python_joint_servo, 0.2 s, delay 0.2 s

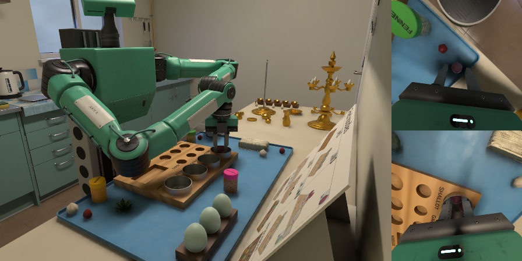R joints 64 12 -65 97 -114 111 -45, 541 17 40, 0 0 -100, 87 50 0, 25. L joints 85 55 -95 135 -99 86 -69, 399 204 29, 0 0 -100, -50 87 0, 43. Torso joints 551. Camera 908 -773 401, -49 82 -32, 86 51 -1
right.servo_j([1.123, 0.212, -1.132, 1.697, -1.993, 1.929, -0.784])
right.gripper.move(0.025)
left.servo_j([1.483, 0.951, -1.650, 2.359, -1.723, 1.503, -1.204])
left.gripper.move(0.043)
torso.move(0.551)

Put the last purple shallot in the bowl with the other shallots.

right.servo_j([1.123, 0.213, -1.132, 1.697, -1.992, 1.930, -0.785])
right.gripper.move(0.040)
left.servo_j([1.483, 0.950, -1.650, 2.354, -1.714, 1.506, -1.208])
left.gripper.move(0.018)
